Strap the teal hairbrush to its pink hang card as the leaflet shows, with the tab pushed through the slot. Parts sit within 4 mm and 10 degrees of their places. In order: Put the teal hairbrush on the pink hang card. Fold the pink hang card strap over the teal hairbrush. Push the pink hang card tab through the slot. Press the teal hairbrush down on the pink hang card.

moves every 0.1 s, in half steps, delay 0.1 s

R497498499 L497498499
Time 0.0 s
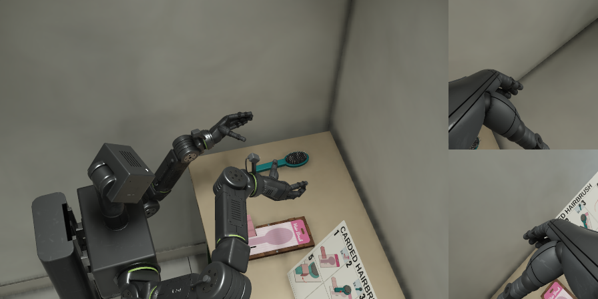C552 R538838488545537581578529444081t513490603i518589604m503590605r489590602l476588586e494812392 L511869557597487478478504402081t513510603i518411604m503411605r489410602l476412586e423940532

R497494499 L497494499
R497484499e501486502 L497484499e500484500
R497468499e501468502 L497468499e500468500
R497450499e500454500 L497450499e503452501
R497436499e500446500 L497434499e510444504
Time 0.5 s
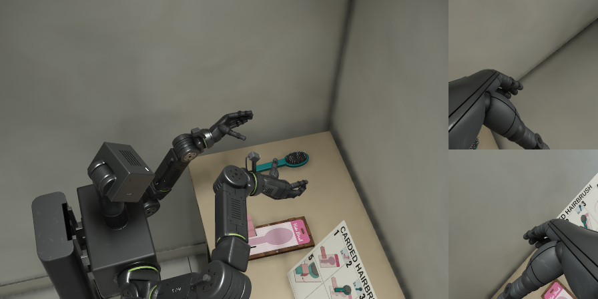C552 R538835488545537581578529444081t513490603i518589604m503590605r489590602l476588586e494808393 L511866557597487478478504402081t513510603i518411604m503411605r489410602l476412586e424936533

R497432499e500444500 L499432498e511440506
R499436498e500442500 L499436498e508440503
R499440498e500444500 L499442498e502442499
R497440499e500444500 L497442499e502444499
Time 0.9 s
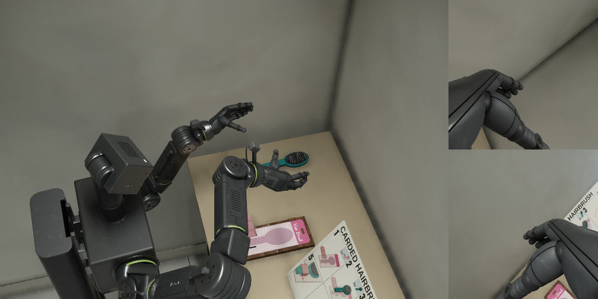C552 R538825488545537581578529444081t513490603i518589604m503590605r489590602l476588586e494799392 L511856557597487478479504402081t513510603i518411604m503411605r489410602l476412586e425926533

R497444499e502446499 L497444499e500444500
R497444499e503446501 L497444499e500444500
R497446499e503446501 L497444499e499444498
R497446499e503444501 L497444499e499444498
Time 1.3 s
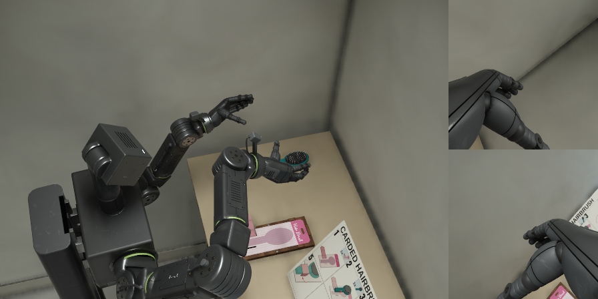C552 R538816488545537581578529444081t513490603i518589604m503590605r489590602l476588586e494790392 L511847557597487478478504402081t513510603i518411604m503411605r489410602l476412586e425918533

R497452497e503446501 L497450499e491446495
R497464497e503456501 L497464499e489456494
hold
hold
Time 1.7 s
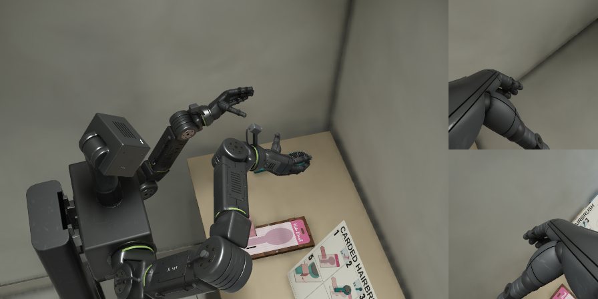C552 R538809488545537581578529444081t513490603i518589604m503590605r489590602l476588586e494782392 L511840557597487478478504402081t513510603i518411604m503411605r489410602l476412586e423910533

hold
hold
hold
hold
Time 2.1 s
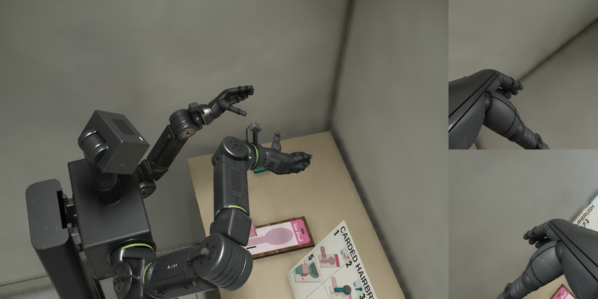C552 R538808488545537581578529444081t513490603i518589604m503590605r489590602l476588586e494782392 L511840557597487478478504402081t513510603i518411604m503411605r489410602l476412586e423910532

R497498499
Rt512507502i500505498m500502500
Rt538530498i502515492m500512498r500506498l499501499
Rt550556484i503522487m500526491r498513494l497503498
Rt536574467i504525481m500532485r497526485l494509493
Rt503571460i503518485m500526484r497521487l492514488
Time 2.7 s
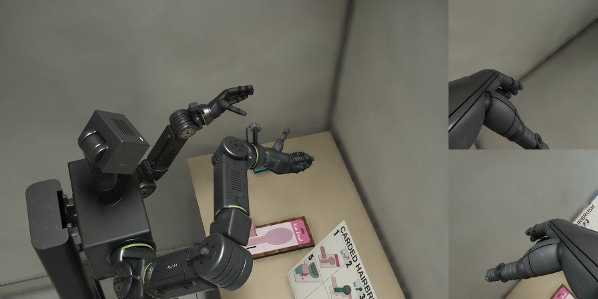C552 R538808488545537581578529444068t558526598i520605596m503608601r489599599l475588586e494782393 L511840557597487478478504402081t513510603i518411604m503411605r489410602l476412586e423910532

Rt483548472m500512490r497517487l493513487
Rt483522488m501505495
Rt491505499i501500500m501497503
Rt494495508i502491508m500461519r501482512l499498501
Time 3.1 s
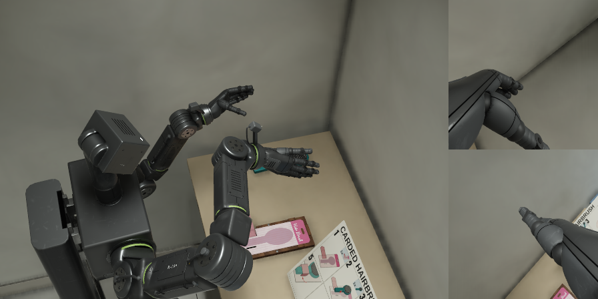C552 R538808488545537581578529444025t551585563i522617585m504627588r485620584l468600575e494782393 L511840557597487478478504402081t513510603i518411604m503411605r489410602l476412586e423910532

Rt491489513i502486511m500418505r504437514l504467513
Rt484484513i502483512m501414465r506414484l511437498
Rt482487509i501485508m501446448r505434454l513437470
Rt487491504i500491504r503471455l504464460
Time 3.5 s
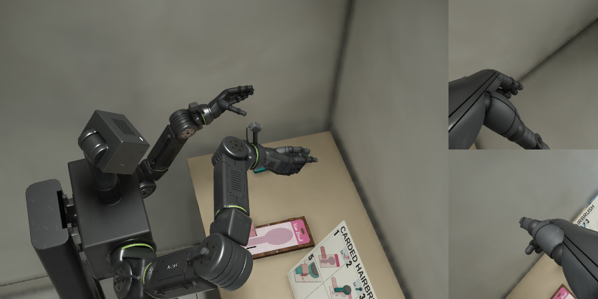C552 R538808488545537581578529444000t537573577i524599600m504537580r490544588l477552585e494782393 L511840557597487478478504402081t513510603i518411604m503411605r489410602l476412586e423910532

Rt494496500i500496501m500500486r501496477l505491471
Rt498498500i500500499m500501495r500500494l503500489
Rt500498501i501502498r500501495l502501496
Rt500499500i501503498m500500499 B505494498
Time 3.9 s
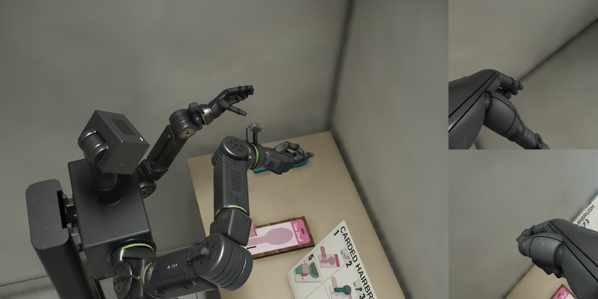C552 R538808488545537581578529444000t528567579i524589604m504534554r492531552l481531547e494782393 L511840557597487478478504402081t513510603i518411604m503411605r489410602l476412586e423910532

Rt500499500i501503498r500500498 B514482494
Ri500503498l500500499 B523469489
Ri500503498 B529461487
Ri500503498 B530459486
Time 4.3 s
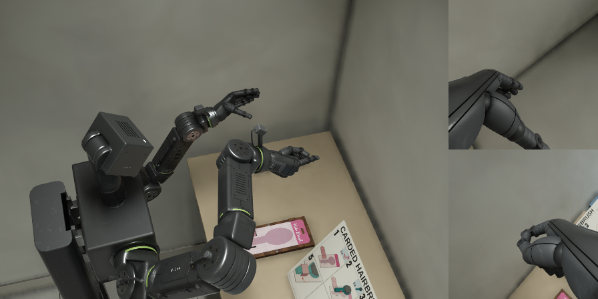C552 R547808480547537580577528442000t528566580i524589604m504534554r492531550l482532546e504782381 L521840549596486476476504403081t513510603i518411604m503411605r489410602l476412586e437910523

Ri500504498 B527463487
B520473490
B511486495
Ri501503498
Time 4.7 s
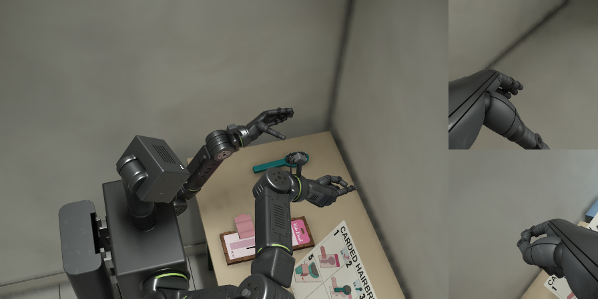C552 R564809462549537579574529440000t528566579i523589604m504534554r492531550l482532546e513782370 L541840532595487473473504404081t513510603i518411604m503411605r489410602l476412586e450910514

Ri501503498
Ri501503498
Ri500503498
Ri500503498
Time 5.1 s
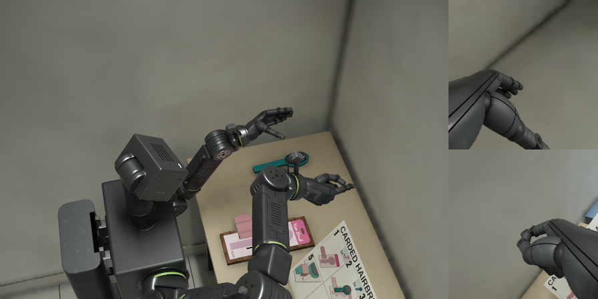C552 R562808464550537579575528440000t528566580i524589604m504534554r492531550l482532546e513782370 L538840534595486473473504404081t513510603i518411604m503411605r489410602l476412586e450910514

Ri500503498
Ri501504498
L494498500
hold
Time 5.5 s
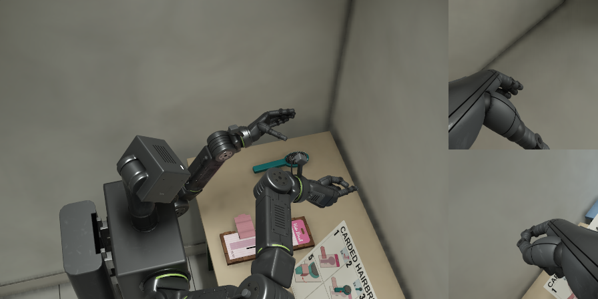C552 R563809463550537579574529440000t528566580i524589604m504534554r492531550l482532546e513782370 L540840533595487473473504404081t513510603i518411604m503411605r489410602l476412586e451910514

hold
Ri500503498
Ri500503498
Ri500503498
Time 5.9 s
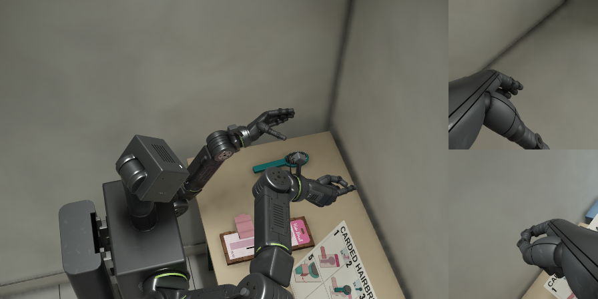C552 R563808464550537579574529440000t528566580i524589604m504534554r492531550l482532546e513782370 L540840533595487473473504404081t513510603i518411604m503411605r489410602l476412586e451910514

R496500500501500502500i500503498 L497498499503502501500
R494508502506498508500i501503498 L501500502506504504500
R493520505511498517500i501503498 L504502505512508508500m500501500r500501500
R493534509518496527500i501504498 L509502507519514514500i500501500
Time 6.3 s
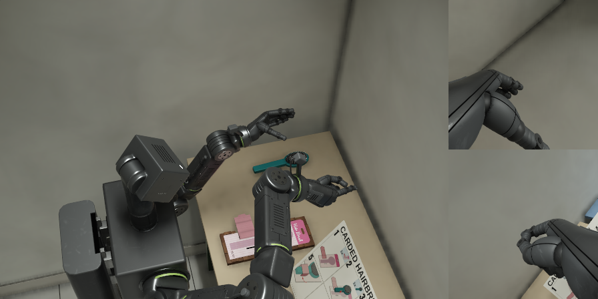C552 R563809464548537579574531440000t528566580i524589604m504534554r492531550l482532546e514783370 L540840533595488471472505404081t513510603i518411604m503411605r489410602l476412586e450909517

R492542512524496536500 L512504508527518517500t500498500r500501500l500501500
R489548515526496541500 L515506509529520518500t500499500
R488548514527496543500 L514510512532520519500t500498501i500501501m500502500r500502500l500502501
R486548514529496542500i500503498 L514512512533522521500t500500501i500500501m500501500r500501500l500500501
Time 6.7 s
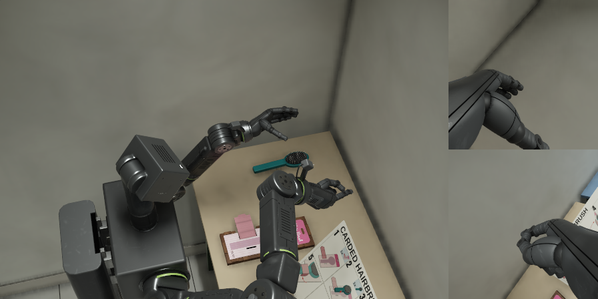C552 R561817467539535585566555448000t528566580i524589604m504534554r492531550l482532546e518788369 L542842535592503461461516410081t513509604i518412604m503412605r489412602l476413586e446904530

R486546514529496542500i500503498 L514514514533522521500m500501500r500501500
R485546515529496544500i500503498 L514514514533522521500i500501500
R485546517529498544500i500503498 L514516514535522520500t500498501
R485544517527498545500i501503498e522538491 L514518514535522520500t500494502i500502500m500502500
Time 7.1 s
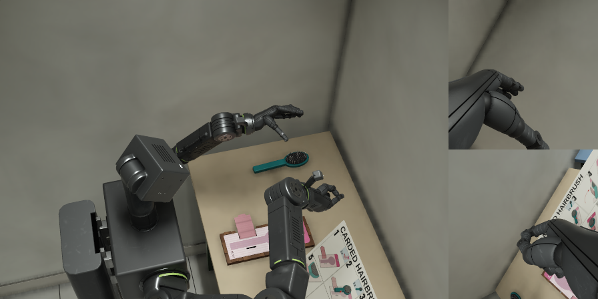C552 R559823469530530590553574458000t528566580i524589604m504534554r492531550l482532546e523794366 L544844536586520453449525418081t513509604i518415606m503412605r490412602l477415587e440894545

R485544517527500545500i501503498 L512520514534522518500t500499500i500497499m500501500r500501500l500499500
R483542516527500545500i501504498 L513520516534522518500t500493501i500501500m500502500
R483542516529500542500 L513522516536522518500t500502499i500496499m500501500r500501500e475410565
R481542517529500542500 L513524516536522518500i500497499r500501500
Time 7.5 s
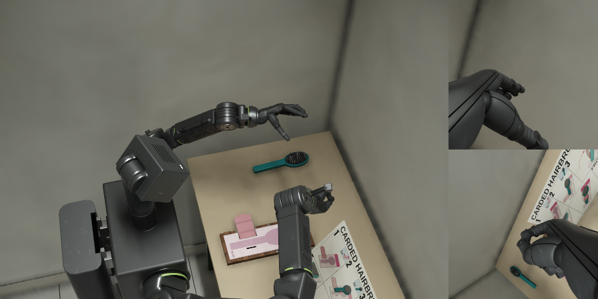C552 R556831473523521595530591472000t528566580i524589604m504534554r492531550l482532546e526800365 L547849539575540448435534432074t513503605i517419607m503414605r490413602l477414587e436881556

R481542517527502545500 L511526517535522516500t500503500i500497499m500501500r500501500l500501501
R481542517527502545500i500503498 L511528517537522515500r500501500
R481540517527504545500i500503498 L512530519537522515500m500501500r500501500
R479540517527504543500i500503498 L510534520536522513500t500499500r500501500
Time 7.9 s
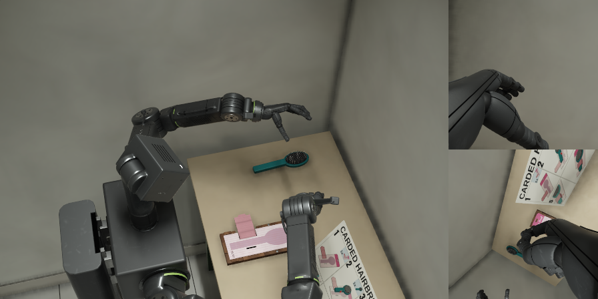C552 R553838476521512597506599486000t528566580i524589604m504534554r492531550l482532546e530808364 L549854542564557448424540449078t513506605i517416606m503415605r490414602l477416588e434867563

R479540517527504545500i500503498 L509538522536522513500r500502500
R477540518526504546500i500503498 L507542523538522512500t500493501i500503500m500502500r500501500
R477540518526506546500i501503498 L506546526538522512500t500499500i500501500m500501500r500501500l500501500
R477542518525506544500i501504498 L506550526537522511500t500493501i500503500m500503500r500501500
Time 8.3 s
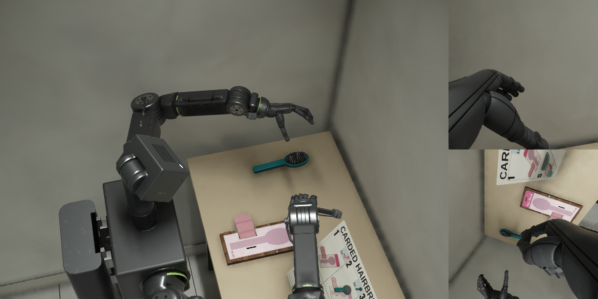C552 R550844480521504598481598501000t528566580i524589604m504534554r492531550l482532546e533816364 L551862546553571454416542467072t513502605i517418606m503417605r490416602l477417588e435859566

R477542518525506544500 L506556526537524511500t500502500i500499500m500501500
R477542518526506546500 L505560526537524511500t500495500i500502500m500502500r500501500
R476540516526508546500 L505562528539524510500t500503499i500499500r500501500l499498499
R476542516524508546500i500503498 L506564530539524510500t500494500i500503500m500503500r500501500
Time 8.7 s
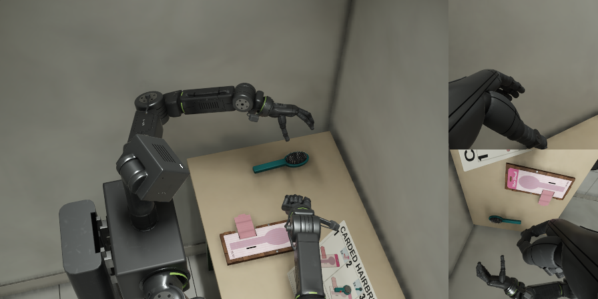C552 R548850483524497597460591513000t528566580i524589604m504534554r492531550l482532546e535825364 L551870550544581461411542485069t513500606i517419606m503418605r490417602l478420590e438861566

R475542517523508545500i500503498 L504568531537524511500t500504499i500499499m500501500r500502500l499498499
R475542517523508545500i500503498 L504570531537526511500t500495500i500503500m500502500
R475542517523510545500i500503498 L502570532537526511500t500503499i500500499m500499500
R472542516524510546500i501503498 L502570532536526509500m500500501r500501500l500498499
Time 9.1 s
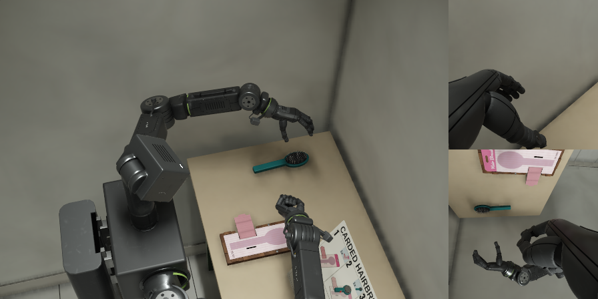C552 R544856486531492595440576526000t528566580i524589604m504534554r492531550l482532546e536834365 L552882556535590473408538506066t513499605i517420605m503420605r490419602l477421590e443865564

R472542516524510546500i501504498 L503570533536526509500t500502500m500501500r500501500l500499500
R472542516523512545500i501504498 L503570533536526509500m500501500r500501500
R472542516523512545500 L503570533536528509500t500499500i500501501m500501500r500502500
R471544514523512545500 L503568533535528507500m500501500
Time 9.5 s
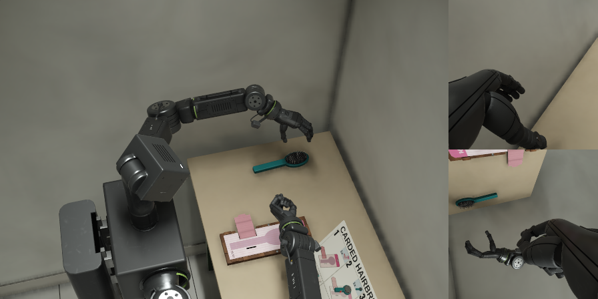C552 R541863489539489591425554538000t528566580i524589604m504534554r492531550l482532546e536844367 L552893562527595486408530526068t513501605i517420605m503421605r490420602l477420590e448868563

R470544512523512545500i500503498 L503568533535530507500i500502501m500500499r500502500l500501500
R470544512523514545500i500503498 L503568533535530505500t500493501i500506500m500502500
R468544511521514545500i500503498 L502568532535530505500t500498500i500502500m500502500r500502500l500501501
R468544511521516545500i500503498 L502568532534532503500t500492500i500501500m500503500
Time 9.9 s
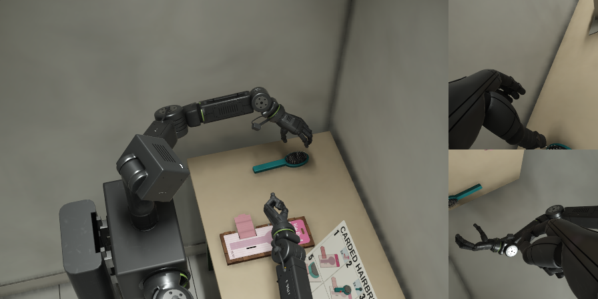C552 R537870491548489587418529549000t528566580i524589604m504534554r492531550l482532546e534859368 L553905568523597500413520545062t513497605i517424606m503422605r490422602l477421590e453871560

R467546509521516545500i501503498 L501566534531532502500t500503499m500501500l500501501
R467546509520518543500i501504498 L501566534531532502500t500498500i500502500m500502500r500501500
R466546508520518543500i501504498 L499566535530532500500t500491500i500507500m500504500r500502500l500502501
R467540505519516540500 L499564535530532500500t499500500i500501500m500502500
